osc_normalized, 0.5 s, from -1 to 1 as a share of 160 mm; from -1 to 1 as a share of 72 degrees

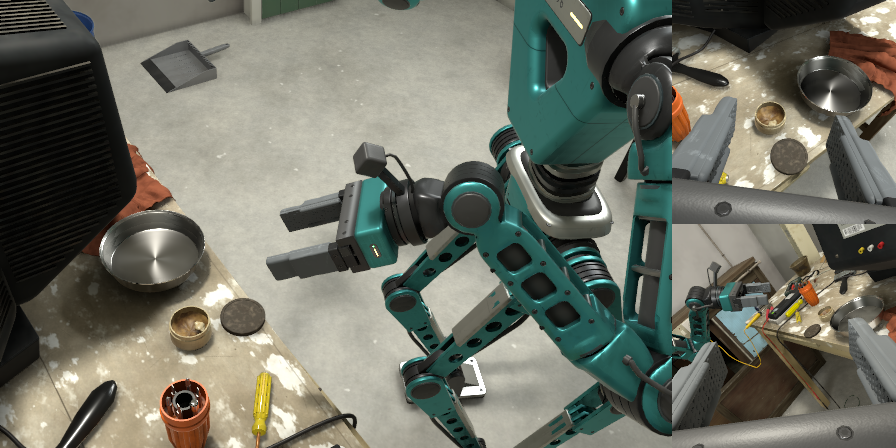R 497 -236 255, 13 99 -7, 91 -15 -39, 94. L 464 244 179, 86 -20 -46, -26 -96 -7, 70. Camera 524 760 721, -15 -70 -70, -99 14 8

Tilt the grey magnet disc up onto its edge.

[0.000, 0.000, 0.000, 0.000, 0.000, 0.000, -1.00, 0.039, -0.086, -0.412, -0.021, 0.114, 0.025, -0.49]
